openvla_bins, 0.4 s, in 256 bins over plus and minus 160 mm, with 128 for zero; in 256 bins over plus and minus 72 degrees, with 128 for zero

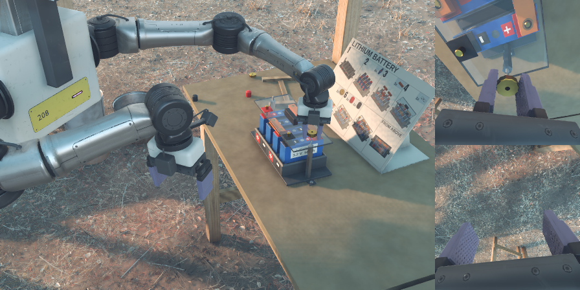R -69 74 971, 10 79 60, 88 21 -43, 94. L 277 -37 1446, 3 80 59, 98 9 -18, 29. Base. Camera 1843, -3 -81 -58

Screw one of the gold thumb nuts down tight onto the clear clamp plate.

128 128 128 128 128 128 255 128 131 130 129 128 127 4 128 128 128
